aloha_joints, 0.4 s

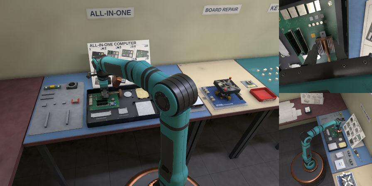R joints -34 4 105 0 70 115, 579 347 37, -1 0 -100, 99 14 -1, 43. Camera -293 213 786, 75 -8 -65, -7 -100 3
[-0.587, 0.076, 1.839, 0.007, 1.227, 2.011, 0.39]

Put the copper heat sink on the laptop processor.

[-0.588, 0.085, 1.864, 0.003, 1.192, 2.012, 0.30]
